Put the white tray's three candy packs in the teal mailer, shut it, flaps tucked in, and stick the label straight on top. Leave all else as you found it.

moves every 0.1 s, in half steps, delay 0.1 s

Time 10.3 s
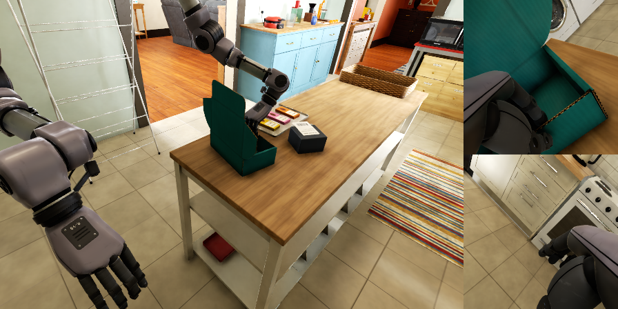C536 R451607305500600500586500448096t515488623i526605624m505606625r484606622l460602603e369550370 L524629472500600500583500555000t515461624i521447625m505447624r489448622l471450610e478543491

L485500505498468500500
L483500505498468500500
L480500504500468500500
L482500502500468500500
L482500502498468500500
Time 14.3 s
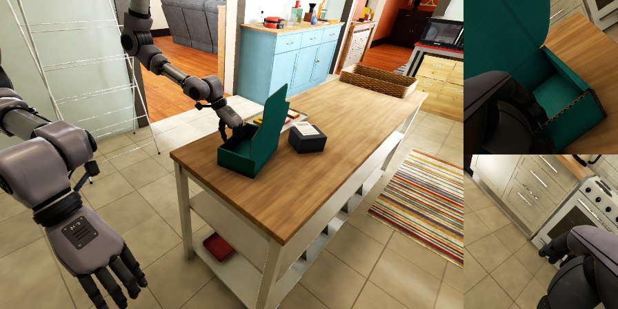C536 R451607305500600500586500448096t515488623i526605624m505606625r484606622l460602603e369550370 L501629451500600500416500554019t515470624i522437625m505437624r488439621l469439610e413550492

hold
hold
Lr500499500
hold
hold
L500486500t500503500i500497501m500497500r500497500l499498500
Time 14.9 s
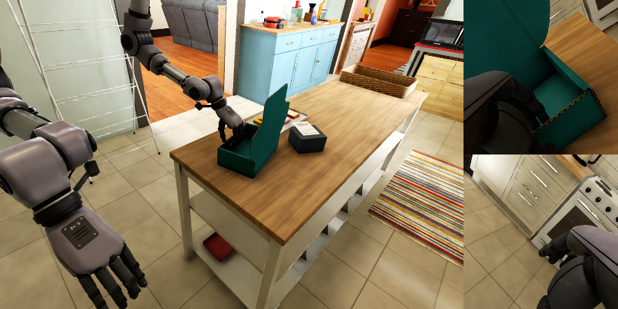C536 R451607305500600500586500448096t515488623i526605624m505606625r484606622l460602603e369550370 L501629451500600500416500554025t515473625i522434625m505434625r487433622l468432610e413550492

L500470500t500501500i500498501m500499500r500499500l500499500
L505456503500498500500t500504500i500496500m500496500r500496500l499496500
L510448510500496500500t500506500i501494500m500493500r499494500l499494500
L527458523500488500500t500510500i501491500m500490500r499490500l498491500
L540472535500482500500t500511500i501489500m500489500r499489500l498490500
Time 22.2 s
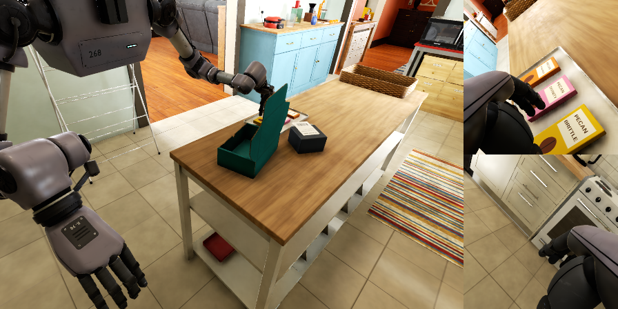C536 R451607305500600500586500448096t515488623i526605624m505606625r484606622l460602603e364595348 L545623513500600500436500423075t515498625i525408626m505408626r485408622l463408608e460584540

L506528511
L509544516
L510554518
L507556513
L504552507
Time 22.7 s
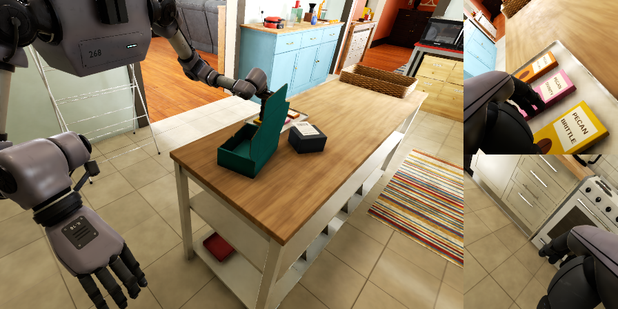C536 R451607305500600500586500448096t515488623i526605624m505606625r484606622l460602603e364595348 L547633517499600500436500423075t515498625i525408626m505408626r485408622l463408608e458588536

L503542504
L502534502
L500518500
hold
hold
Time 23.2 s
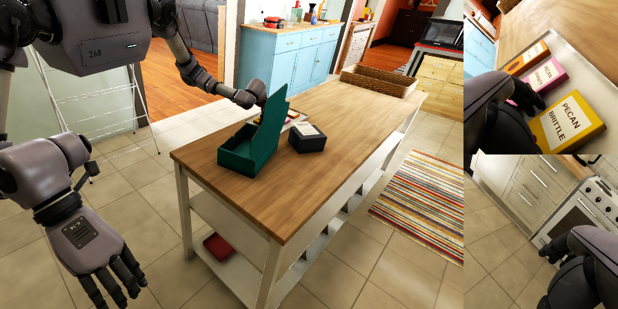C536 R451607305500600500586500448096t515488623i526605624m505606625r484606622l460602603e364595348 L548642517500600500436500423075t515498625i525408626m505409625r485408622l463408608e456591532

hold
L498502500t500499500i500502500m500502501r500503500l501502501
L498496498t500498500i500501500m500501500r500505500l501504501
Lt500491500i500504500m500503500r500505500l501505501
Lt501484500i500507500m500505499r500504500
Lt501483499i499509500m500506499r500503500l501503500
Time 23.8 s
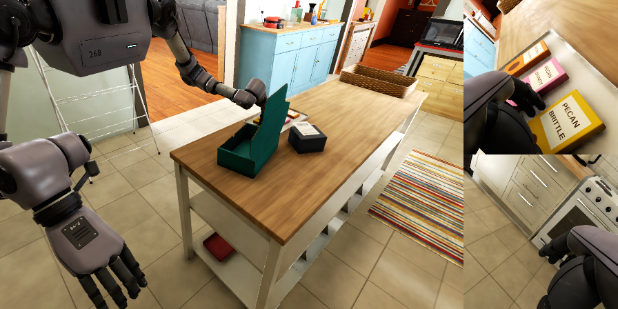C536 R451607305500600500586500448096t515488623i526605624m505606625r484606622l460602603e364595348 L547641517500600500436500423068t515493625i524411626m505410625r486413622l464413609e456591533

Lt500504499i500500499m500502500l501503500
Li500499500m500503501r500505500l501505500
Lt500509500m500506501r501507500l502507500
Lm500509500r501510500l502509500
Lt500501500m500511500r501511500l502510500
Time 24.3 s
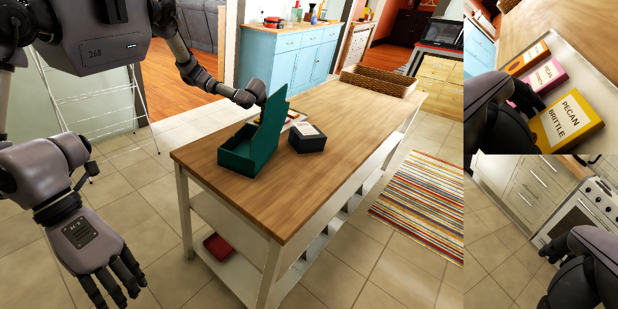C536 R451607305500600500586500448096t515488623i526605624m505606625r484606622l460602603e364595348 L547641517500600500436500423063t515493624i524414626m505416625r486418622l465419609e456591533

Li500499500m500511500r501507500l501505500
Lt500494500i500502500m500499500r500499500l499497500
Lt500486500i500506500m500498500l499495500
Lt501479499i499509500m500499499
Lt501484498m500505498r500500499
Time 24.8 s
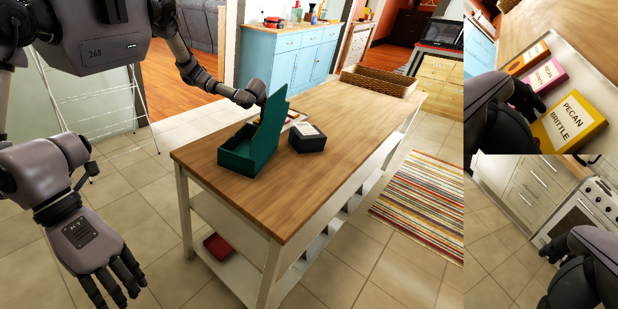C536 R451607305500600500586500448096t515488623i526605624m505606625r484606622l460602603e364595348 L547641517500600500436500423054t515489625i524418626m505422626r487423622l466423609e456591533

Lt500484498i499509499m500512497r500505499l500502500
Lt500484498l501504500
Lm500512498
Lr500504499
Lt500482498
L500496500
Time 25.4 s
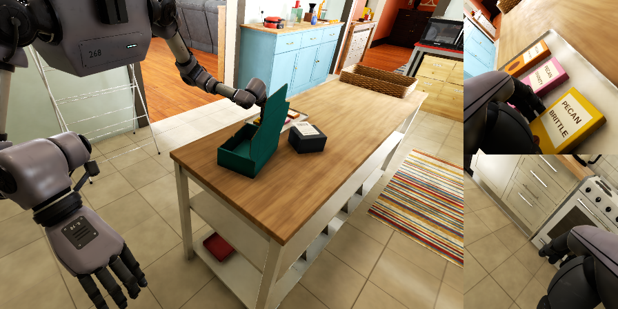C536 R451607305500600500586500448096t515488623i526605624m505606625r484606622l460602603e364595348 L547641517500600500436500423052t515488625i523421625m505423626r487425621l466427609e456591533

L500482500
L500466500500502500500
L499452494500514500500
L495444485500526500500
L486444468500532500500
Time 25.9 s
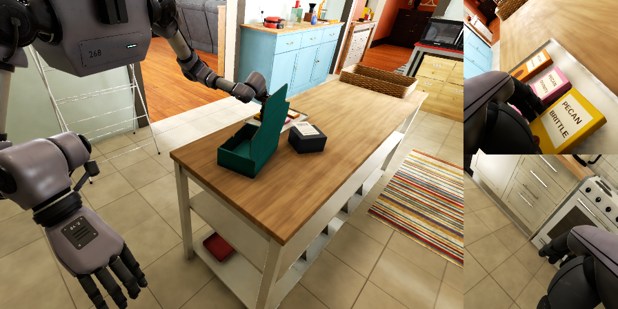C536 R451607305500600500586500448096t515488623i526605624m505606625r484606622l460602603e364595348 L547631516500600500429500430052t515489625i523421625m505424626r487425621l466427609e458584541

L481450453500534500500
L477454443500536500500
L476458441500534500500
L475464438498534502500
L472466432498536502500
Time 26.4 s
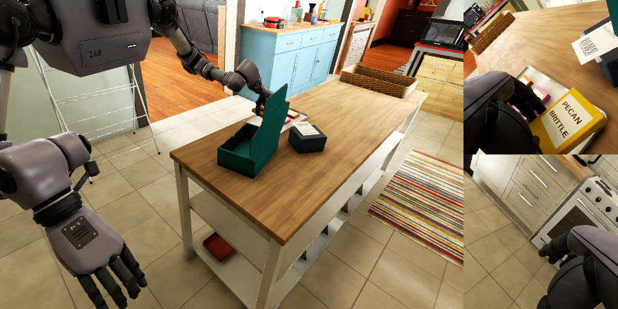C536 R451607305500600500586500448096t515488623i526605624m505606625r484606622l460602603e364595348 L540619501500600501410500456052t515489625i523421625m505424626r487425621l466427609e456582544

L472470432500536500500
L473474434500534500500
L475480434498534500500
L475482434498536500500
L475486436500536500500
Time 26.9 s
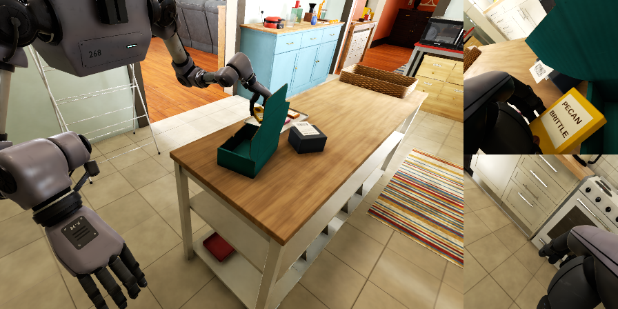C536 R451607305500600500586500448096t515488623i526605624m505606625r484606622l460602603e364595348 L534613484500600500401500485052t515489625i523421625m505424626r487425621l466427609e451592533

L475490438500534500500
L475496436498534502500
L476498440498534500500
L479502443500534500500
L479506445500536500500
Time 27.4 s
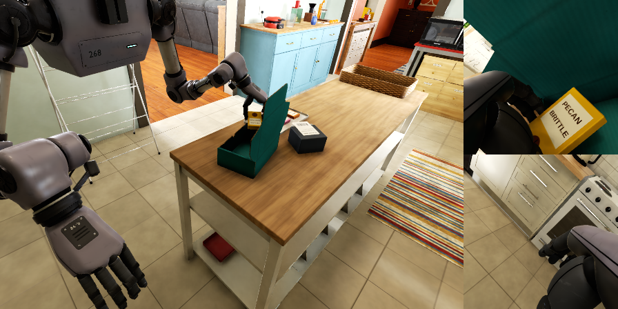C536 R451607305500600500586500448096t515488623i526605624m505606625r484606622l460602603e364595348 L526611466500600501402500521052t515489625i523421625m505424626r487425621l466427609e442604507

L481508443500536500500
L481510447500534500500
L483512454498530502500
L485510464498524502500
L492506479500514500500
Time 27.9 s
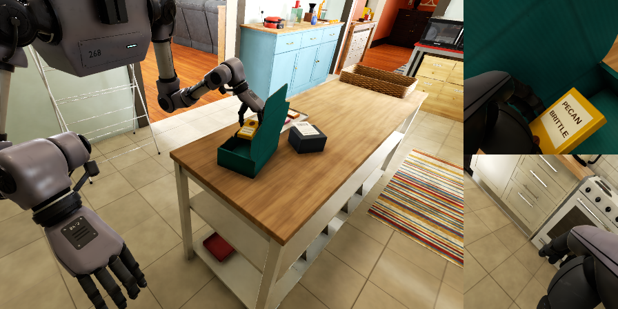C536 R451607305500600500586500448096t515488623i526605624m505606625r484606622l460602603e364595348 L521614453500600500413500549052t515489625i523421625m505424626r487425621l466427609e438607492

hold
hold
Lt499481497i500506499r500503500
L500502502
L504518499498506500500
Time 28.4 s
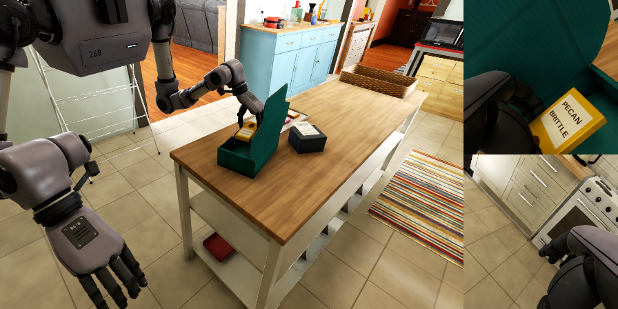C536 R451607305500600500586500448096t515488623i526605624m505606625r484606622l460602603e364595348 L521614452500600500414500551052t515489624i523422625m505424626r487425622l466427609e437607491

L508536498500510500500
L509558502500510500500
L506574501500508500500
L502582500
L502580498
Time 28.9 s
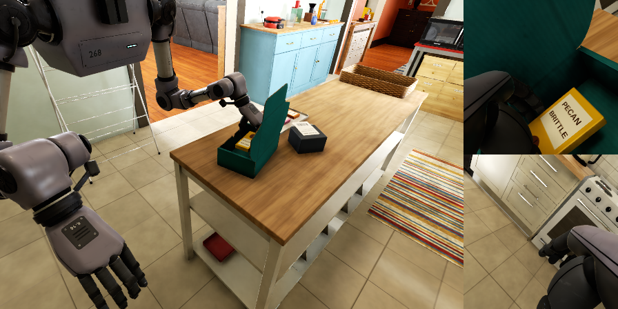C536 R451607305500600500586500448096t515488623i526605624m505606625r484606622l460602603e364595348 L523629452499600501418499557052t514489624i523422625m505424626r487425622l466427609e435607498

L500562500
L500544500t501486499i500504500m500508498r500503500
L500524500t500495500i500501500m500503500r500501500
Lt500501500i500499500m500499500r500499500
Ll500499500
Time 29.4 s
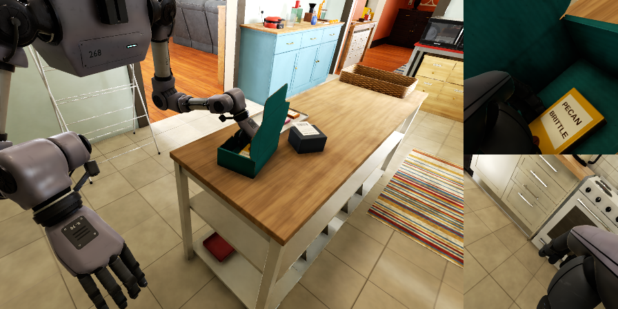C536 R451607305500600500586500448096t515488623i526605624m505606625r484606622l460602603e364595348 L523641452500600500418500557054t514491624i523421625m505423626r487424622l466427609e431606498

Li500499500m500499500r500499500l500498500
Lt500501500i500499500m500499500r500498500
Lt500503500i500497500m500497500r500497500l499496500
Lt500506500i501494500m500491500r499491500l498492500
Li501493500m500491500r499490500l497488500
Lt501501500l498493500
Li500498500
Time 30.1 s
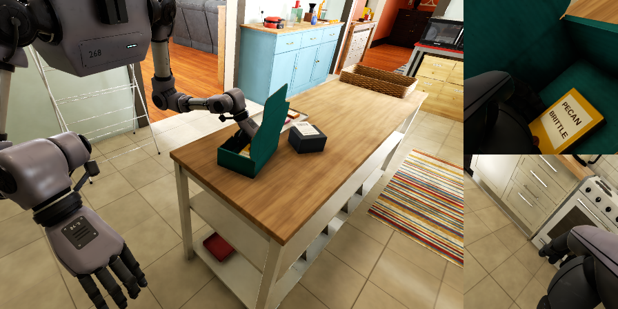C536 R451607305500600500586500448096t515488623i526605624m505606625r484606622l460602603e364595348 L523641452500600500418500557069t514496624i524413625m505413626r486413622l464414610e431606498

Ll500498500
Lt500499500
hold
hold
L498482500
L496460501
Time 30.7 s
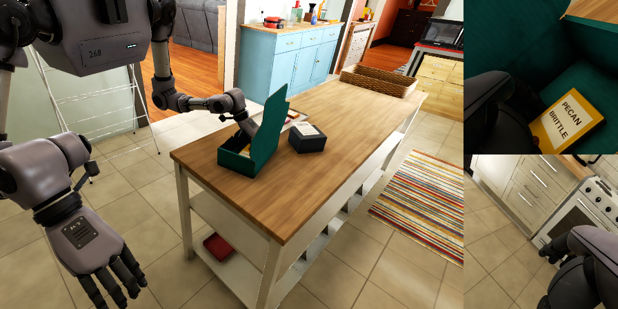C536 R451607305500600500586500448096t515488623i526605624m505606625r484606622l460602603e364595348 L523641452500600500418500557067t515494624i524413625m505412626r486412622l463412609e431606498

L494438499
L491422498t500501500i500498500m500498499r500498500l500499500
L492420500500494500500t500504500i500496500m500496499r500496500l499496499
L494430501500484500500m500496500
L500454508500474502500i500497500
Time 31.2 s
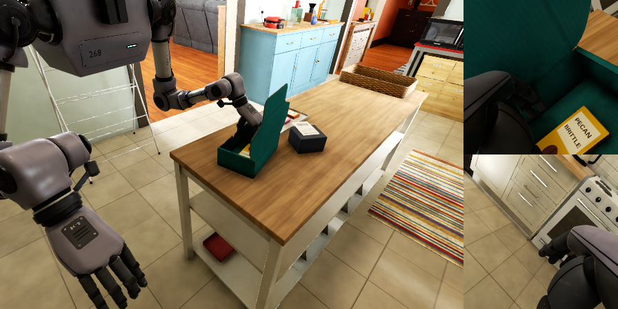C536 R451607305500600500586500448096t515488623i526605624m505606625r484606622l460602603e364595348 L521623452501600500416500554072t515496624i524410625m505410625r485410622l463410609e433607493

L505476517500468502500
L512484532500466500500
L515484544500466500500
L519486555502466500500
L523488563502464500500
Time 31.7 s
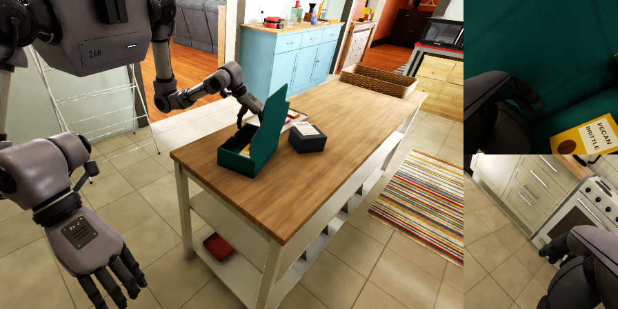C536 R451607305500600500586500448096t515488623i526605624m505606625r484606622l460602603e364595348 L523616460500600500404500526076t515498624i525408625m505408626r485408622l463408608e436607497

L526488568500466500500
L531488573500466500500
L532492577500466500500
L534496579500464500500
L536498581502464500500
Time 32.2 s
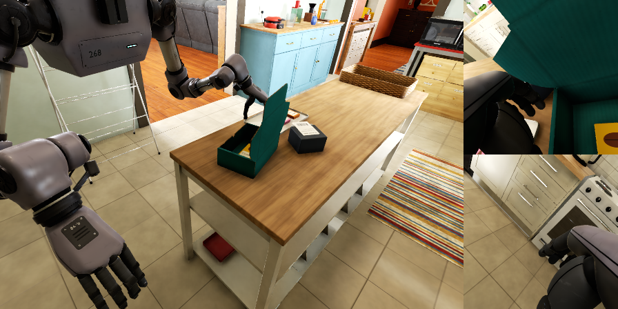C536 R451607305500600500586500448096t515488623i526605624m505606625r484606622l460602603e363595348 L531613479500600500400500493076t515498624i525408625m505408626r485408622l463408608e449596528

L539500582502466500500
L541504586500466500500
L543506585500464500500
L546508587500464498500
L547512582500464498500
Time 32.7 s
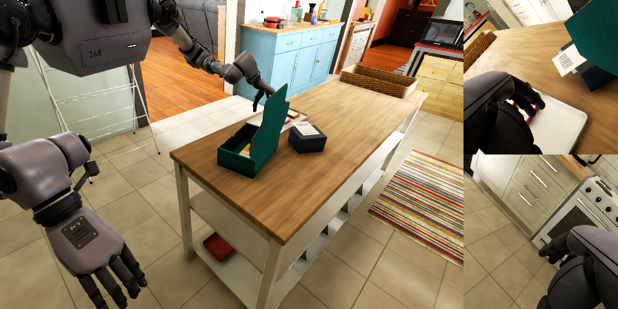C536 R451607306500600500586500448096t515488623i526605624m505606625r484606622l460602603e363595348 L541614500499600501407499464076t515498624i525408625m505408626r485408622l463408608e461572551

L549516582500464500500
L548520580500464500500
L548522576500468500500
L544524567502472500500
L535522554502476500500
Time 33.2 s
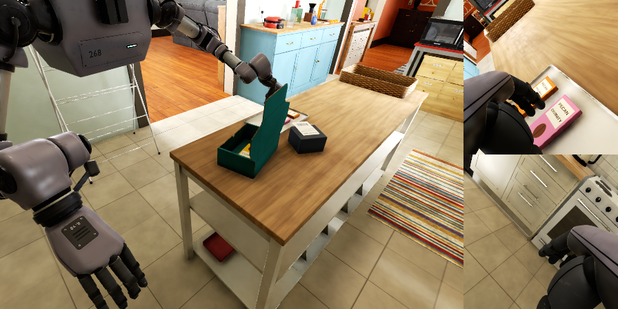C536 R451607305500600500586500448096t515488623i526605624m505606625r484606622l460602603e364595348 L556620524499600500425499434076t515498624i525408625m505408626r485408622l463408608e470561555

L523516536502482500500
L512508518
L503504504
hold
L500500500500500498500
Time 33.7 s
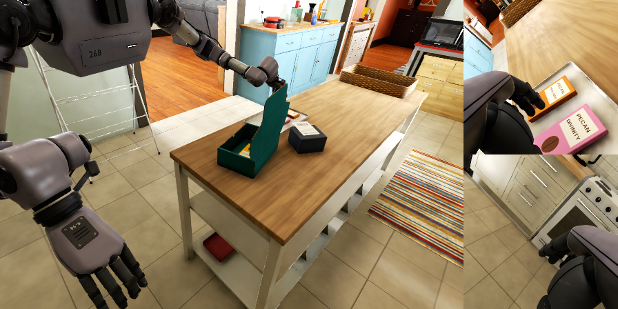C536 R451607305500600500586500448096t515488623i526605624m505606625r484606622l460602603e364595348 L560622531499600500433500426076t515498624i525408625m505408626r485408622l463408608e470567551

hold
hold
L505512503
L508526509
L511542512
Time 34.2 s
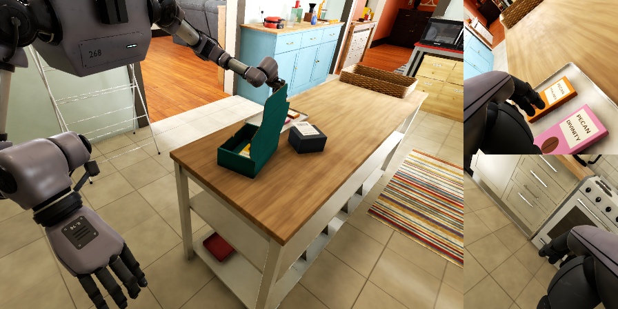C536 R451607305500600500586500448096t515488623i526605624m505606625r484606622l460602603e364595348 L561624532500600500433500426076t515498624i525408625m505408626r485408622l463408608e469569550

L515552515
L513554512500502500500
L507554507
L501546504
L500534500
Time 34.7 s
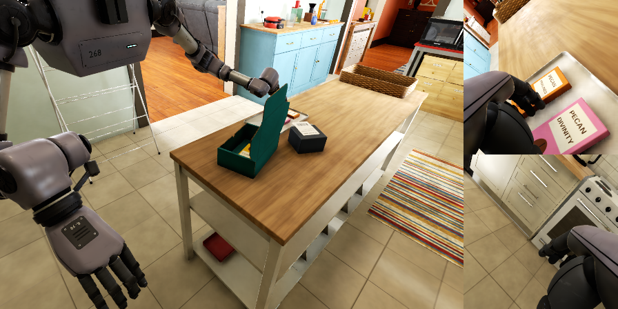C536 R451607305500600500586500448096t515488623i526605624m505606625r484606622l460602603e364595348 L564636535499600500432499427076t515498624i525408625m505408626r485408622l463408608e468579542

L500518500
hold
hold
Lt500498500i500502500m500501500r500501500l501506501
Lt500495500i500505500m500505500r500505500l502509501
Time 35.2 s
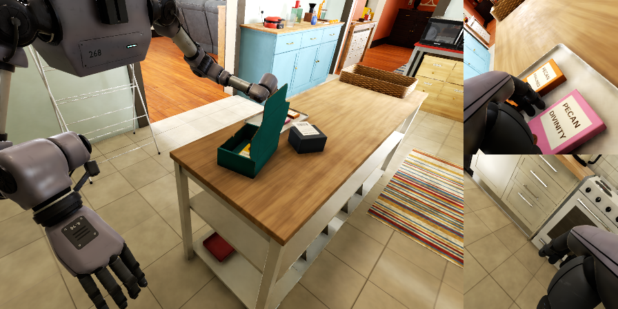C536 R451607305500600500586500448096t515488623i526605624m505606625r484606622l460602603e364595348 L564641535500600500432500427075t515498624i525408625m505408626r485408622l463410608e467582539

Lt500491500i499508500m500508500r501508500l502511501
Lt500489500i499510500m500511500r501510500l502510500
Lt500489500i499511500m500511500r501511500l502510500
Lt500489500i499511500m500511500r501511500l502510500
Lt500501500i500501500m500501500r500504500l500501500
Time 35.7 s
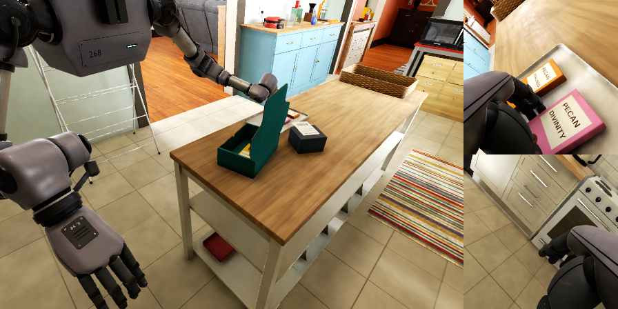C536 R451607305500600500586500448096t515488623i526605624m505606625r484606622l460602603e364595348 L564641535500600500432500427053t515488625i523420626m505420626r486420622l466425609e467582539

Lt500493499i500501499r500501500
Lt501485498i500503499m500500499r500501499l499496500
Lt501480497i500507499m500504498
Lt501483498
Lt500482498i499511499m500507499r500502500l500502500
hold
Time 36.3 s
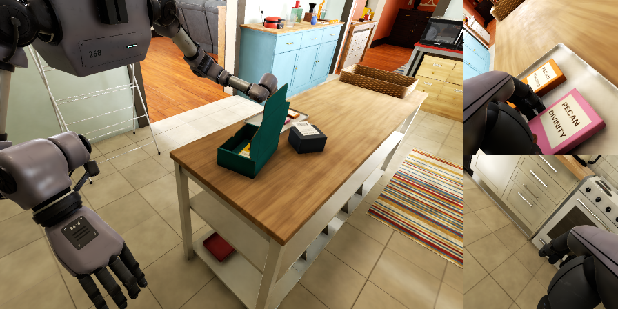C536 R451607305500600500586500448096t515488623i526605624m505606625r484606622l460602603e364595348 L564641535500600500432500427052t515486624i523420625m505420625r486420622l466424609e467582539

hold
L500480500i499510499
L499458496500502500500
L492440479502514500500
L482430459500526500500
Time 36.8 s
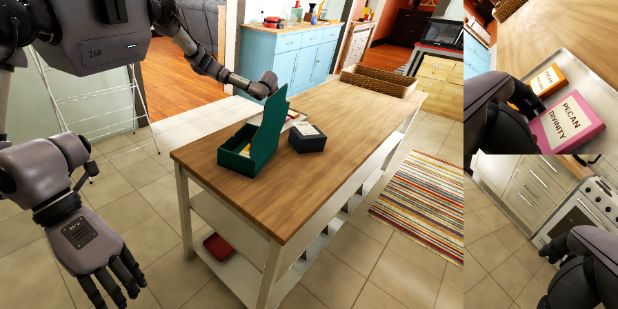C536 R451607305500600500586500448096t515488623i526605624m505606625r484606622l460602603e364595348 L563635534500600500431500428052t514487624i523421625m505420625r486420622l466426609e467577544

L471436436498532500500
L464448421500536502500
L458458410500538502500
L458466410498538502500t502481497
L456470411498538500500
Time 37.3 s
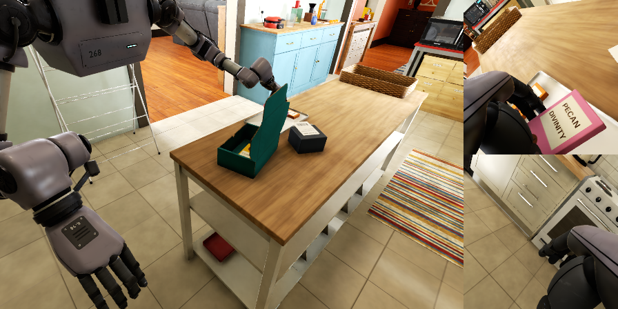C536 R451607305500600500586500448096t515488623i526605624m505606625r484606622l460602603e364595348 L555621517500600501413501451051t514487624i523421625m505420625r486420622l466426609e466566553

L456476409498538500500
L456482411498538502500
L456484411498538502500
L457488415498536500500
L454492413498538500500
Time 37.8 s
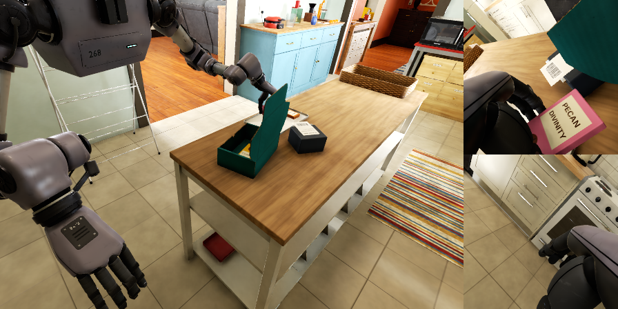C536 R451607305500600500586500448096t515488623i526605624m505606625r484606622l460602603e364595348 L542614490500600501401500488051t515487624i523421625m505420625r486420622l466426609e457584541

L455494417500538500500
L455496419500536500500
L456498421500536500500
L456500421500538500500
L456504423500538502500
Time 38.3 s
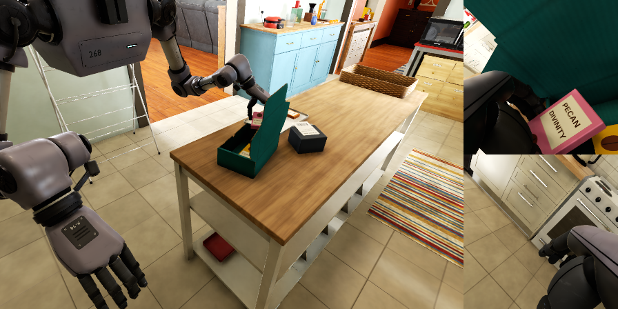C536 R451607305500600500586500448096t515488623i526605624m505606625r484606622l460602603e364595348 L529613468501600501403500523051t515487624i523421625m505420625r486420622l466426609e444604510

L457506427498536502500
L466504440498530500500
L475502458500522500500
L488500478
L497500495
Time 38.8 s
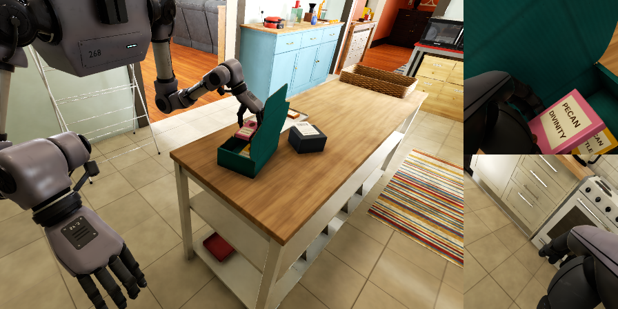C536 R451607305500600500586500448096t515488623i526605624m505606625r484606622l460602603e364595348 L520614452500600500412500547051t515487624i523421625m505420625r486420622l466426609e435607490

hold
hold
L502516500
L505532497500502500500
L505550497
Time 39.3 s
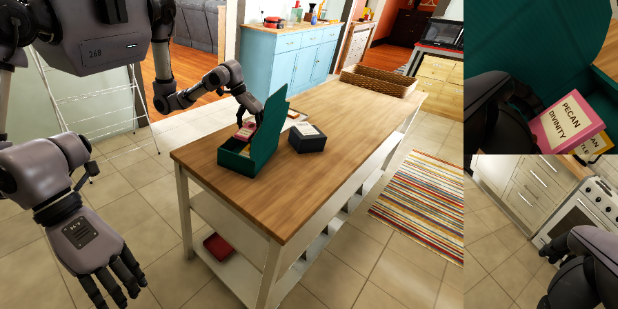C536 R451607305500600500586500448096t515488623i526605624m505606625r484606622l460602603e364595348 L520617451500600500412500548051t515487624i523421625m505420625r486420622l466426609e434607490

L505564497
L502570500
L500568500
L500552500
L500536500t502486498i500507499m500505499
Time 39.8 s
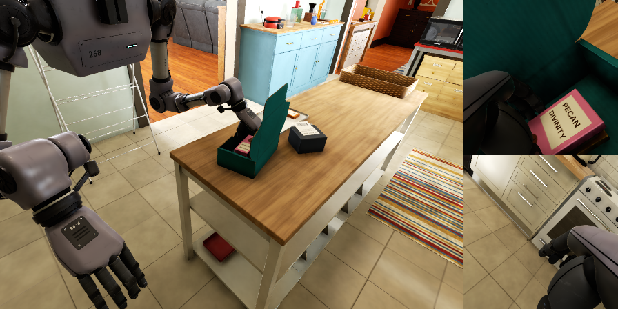C536 R451607305500600500586500448096t515488623i526605624m505606625r484606622l460602603e364595348 L521634451500600500413499549051t515487624i523421625m505420625r486420622l466426609e428607493

L500518500t501495500i500502500m500502500r500501500
Lt500501500i500499500m500499500r500499500
Ll500499500
Lt499500500i500499500m500499500r500498500l500498500
L500500500t499500500i500499500m500499500
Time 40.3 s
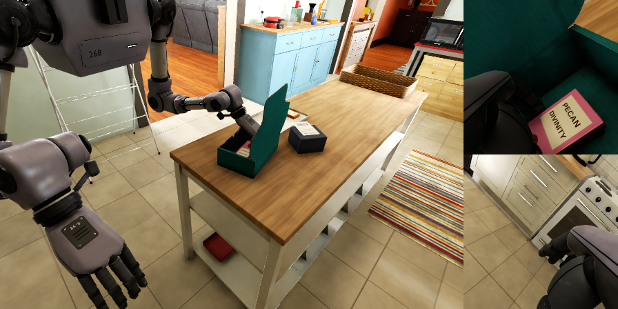C536 R451607305500600500586500448096t515488623i526605624m505606625r484606622l460602603e364595348 L521637451500600500413500549056t515489625i524419625m505419626r486418622l466425609e428607493

Lt500503500i500497500m500497500r500497500l499496500
Lt500507500i501494500m500494500r499494500l499494500
Lt500506500l498489500
Lt500503500l499493501
hold
Ll500498500
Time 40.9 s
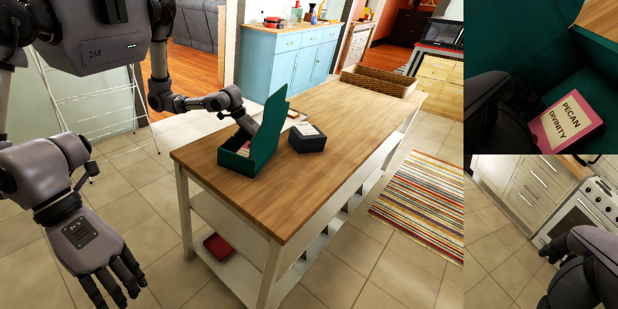C536 R451607305500600500586500448096t515488623i526605624m505606625r484606622l460602603e364595348 L521637451500600500413500549067t515494625i524413625m505413626r486413622l464414610e428607493

hold
hold
L500480500
L500458500
L498434502
L500420508500498502500t500502500i500498500m500498500r500498500l500498499
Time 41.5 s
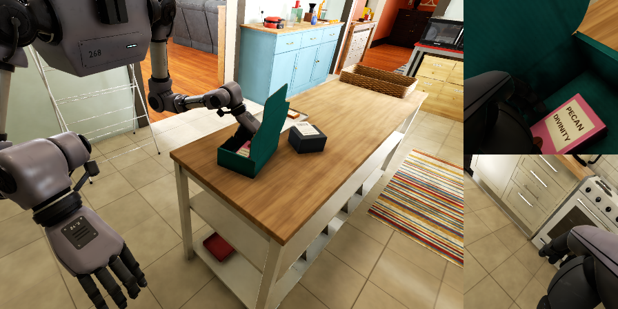C536 R451607305500600500586500448096t515488623i526605624m505606625r484606622l460602603e364595348 L521633451500600500413500549067t515494625i524413625m505413626r486413622l463412609e429607493

L506414529501490506500t500504500i500495500m500495500r500495500l499496499
L515424556504482511500
L525442577505474513500
L535462587505470515500
L542480590505468513500
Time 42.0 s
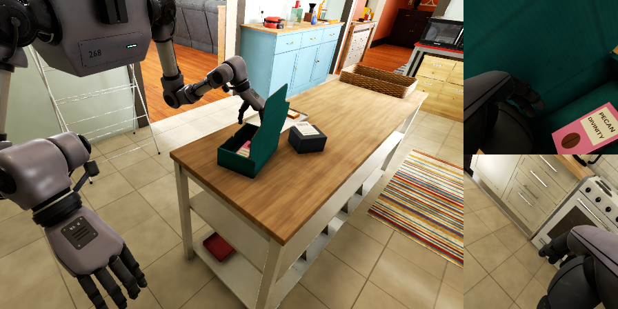C536 R451607305500600500586500448096t515488623i526605624m505606625r484606622l460602603e364595348 L523613462494600502408494537075t515498625i525408625m505408626r485408622l463410609e444604507

L544494587506466511500
L545506585505464507500
L551512584505464505500
L553514583505464503500
L553516583504464499500
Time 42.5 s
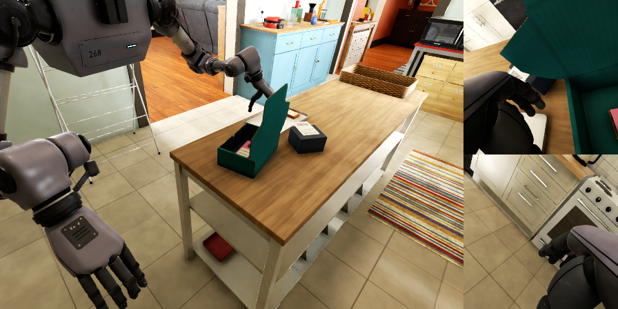C536 R451607305500600500586500448096t515488623i526605624m505606625r484606622l460602603e363595348 L537612488483598503402483502075t515498625i525408625m505408626r485408622l463410609e467571550

L554520587504464497500
L556520589504464497500
L558518588505464495500
L558518586505466493500
L554516587504466491500
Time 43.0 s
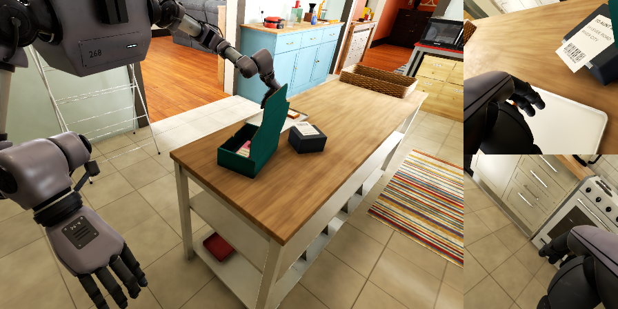C536 R451607305500600500586500448096t515488623i526605624m505606625r484606622l460602603e364595348 L553618512484599501406485468076t515498625i525408625m505408626r485408622l463410609e473554557

L554514589504466491500
L556514589504468489500
L555514585504470487500
L551512584504470487500
L545510575502474487500
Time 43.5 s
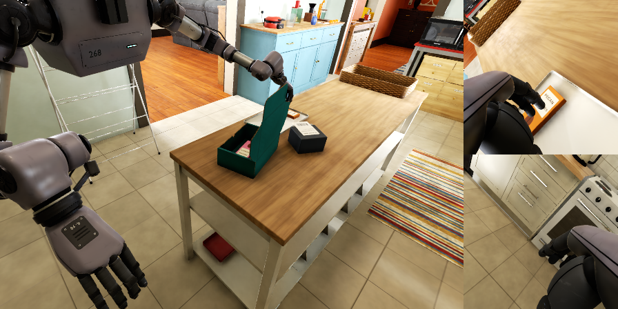C536 R451607305500600500586500448096t515488623i526605624m505606625r484606622l460602603e364595348 L568621536493600499420494441076t515498625i525408625m505408626r485408622l463410609e475561552

L538508560502478489500
L526506540503486493500
L512504518504494497500
hold
hold
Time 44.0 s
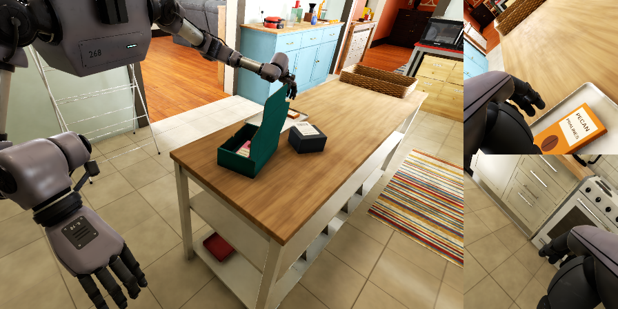C536 R451607305500600500586500448096t515488623i526605624m505606625r484606622l460602603e364595348 L576622548499600500429499430076t515498625i525408625m505408626r485408622l463410609e477566547

hold
hold
hold
L502500498
hold
hold
